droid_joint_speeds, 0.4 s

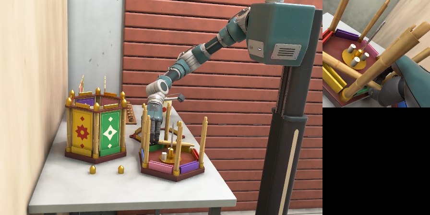R joints 45 31 -77 87 84 -31 -42, 485 74 52, 6 25 -97, 22 94 26, 11, tips 15 34 124, 24 59 126, 6 60 125, -10 40 63, -21 40 57. Torso joints 777. Base. Camera 666 1198 514, -17 -95 -28, -99 15 7

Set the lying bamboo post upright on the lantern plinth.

[0.08, 0.04, -0.04, 0.09, -0.04, -0.01, 0.13, 1.00, 0.000, 0.000, 0.000, 0.000, 0.000, 0.000, 0.000, 0.000, 0.000, 0.000, 0.000, -0.006, -0.001, 0.003, -0.006, -0.002, 0.000, 0.000, 0.000]
